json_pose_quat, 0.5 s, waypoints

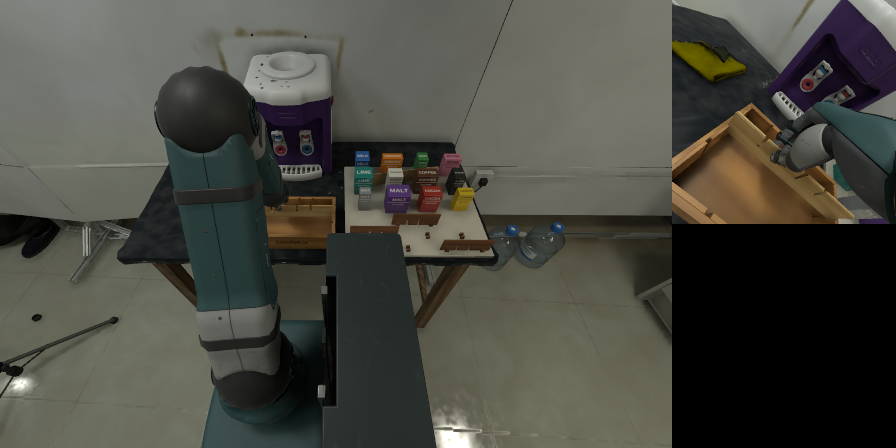R 117 -498 860, 3 -8 -100, 6 -100 8, 0, tips 15 38 125, 24 54 125, 6 54 125. Base. Head -90 52. Camera -60 98 1533, 0 -61 -79, -100 0 0
{"arm": {"position": [0.117, -0.498, 0.860], "rotation": [0.040, 0.999, 0.028, 0.012], "gripper": 0.000, "thumb": [0.015, 0.038, 0.125], "index": [0.024, 0.054, 0.125], "middle": [0.006, 0.054, 0.125]}, "base": [0.000, 0.000, 0.000], "head": [-1.570, 0.909]}

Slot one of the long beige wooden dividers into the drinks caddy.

{"arm": {"position": [0.115, -0.498, 0.859], "rotation": [0.040, 0.999, 0.029, 0.010], "thumb": [0.015, 0.042, 0.124], "index": [0.023, 0.052, 0.124], "middle": [0.006, 0.053, 0.125]}, "head": [-1.567, 0.909]}
